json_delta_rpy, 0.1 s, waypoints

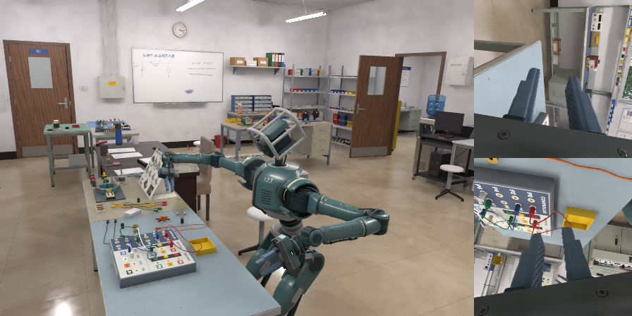R 442 -466 208, 12 71 -69, -93 -16 -33, 21. L 398 502 234, 93 1 -36, 35 -26 90, 30. Base. Camera 933 1395 846, -43 -87 -23, -90 43 2

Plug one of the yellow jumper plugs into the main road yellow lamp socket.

{"right": {"position": {"x": 0.5, "y": 0.5, "z": -0.5}, "rotation": {"roll": -0.3, "pitch": 0.5, "yaw": 0.1}}, "left": {"position": {"x": 0.4, "y": 0.3, "z": -0.6}, "rotation": {"roll": -0.1, "pitch": 0.0, "yaw": -0.1}}, "base": {"forward": 0.6, "left": -2.3, "turn_left": -0.6}}
